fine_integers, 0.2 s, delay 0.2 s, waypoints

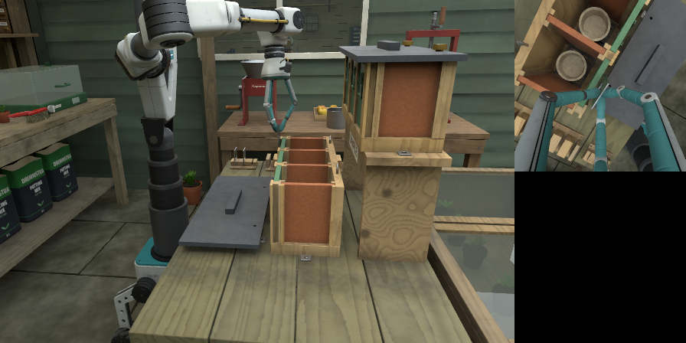R 480 -281 224, 5 -18 -98, -100 1 -5, 0, tips 0 -6 199, 4 4 198, -4 4 199. Base. Camera 525 -1364 500, -10 93 -36, 100 9 -2
47963,-28077,22417,21382,-21652,2515,0,0,-612,19892,440,409,19834,-368,361,19893,0,0,0

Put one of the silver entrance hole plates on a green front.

48605,-27980,20817,21314,-21773,2417,1495,100,988,19292,-1395,-759,18954,1232,-1239,18893,-5,35,2
